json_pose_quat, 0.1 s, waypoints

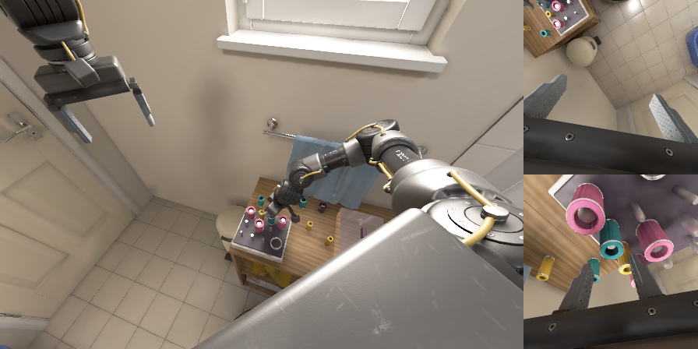R 473 -276 135, 30 12 -95, -38 93 0, 47. L 556 64 626, 0 0 -100, 0 100 0, 110. Base. Camera 118 -38 866, 58 -31 -76, -47 -88 0
{"right": {"position": [0.473, -0.276, 0.135], "rotation": [0.162, -0.188, 0.968, 0.032], "gripper": 0.047}, "left": {"position": [0.556, 0.064, 0.626], "rotation": [0.000, 0.000, -1.000, 0.000], "gripper": 0.110}, "base": [0.000, 0.000, 0.000]}

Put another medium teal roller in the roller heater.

{"right": {"position": [0.573, -0.289, 0.115], "rotation": [0.100, -0.062, 0.993, 0.007]}, "left": {"position": [0.557, 0.065, 0.626]}}
